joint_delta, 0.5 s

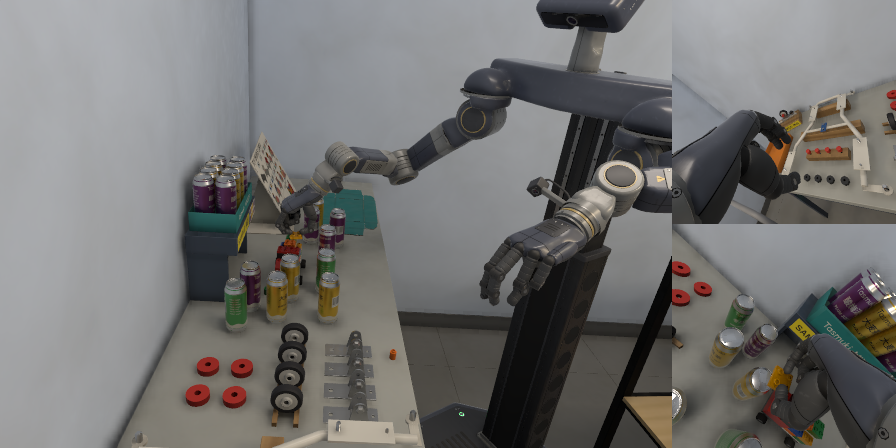R joints 68 50 -77 95 28 -74 39, 531 -359 1015, 0 1 -100, 93 -36 0, 8, tips 17 30 107, 18 62 108, 6 45 62, -10 42 56, -22 42 51. L joints 80 99 -93 125 42 -48 70, 493 266 1193, 37 0 -93, -93 0 -37, 41, tips 15 -19 124, 24 -75 126, 7 -75 126, -10 -40 66, -21 -39 60. Torso joints 716. Base. Camera 1029 645 1568, -48 -77 -42, -86 50 6

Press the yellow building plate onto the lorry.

R496500500502497496505492t501504498i501496498m500499501r500500500l500500500 L505499498497502508495501t500501500i500500500m500500500r500500500l500500500 B493459529
